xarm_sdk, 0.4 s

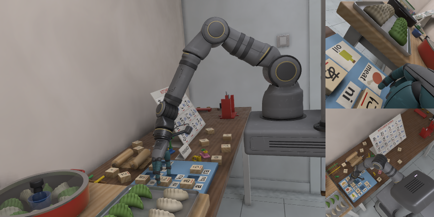R 419 267 45, -5 0 -100, 13 99 0, 36, tips 13 6 105, 12 73 105, 5 37 61. Base. Camera 95 986 404, 38 -91 -18, -92 -37 -10
arm.set_servo_cartesian([419.1, 266.7, 45.3, -179.8, -3.1, 172.3])
arm.set_gripper_position(383)
arm.move_thumb(12.7, 6.0, 104.9)
arm.move_index(12.4, 72.9, 105.4)
arm.move_middle(5.5, 36.9, 61.3)
base.move(0.0, 0.0, 0.0)

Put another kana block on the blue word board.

arm.set_servo_cartesian([414.4, 298.2, 94.4, -180.0, -8.1, 175.2])
arm.set_gripper_position(413)
arm.move_thumb(12.7, 3.7, 104.8)
arm.move_index(12.5, 73.8, 105.4)
arm.move_middle(5.5, 37.0, 62.0)
base.move(0.1, -0.1, 0.0)
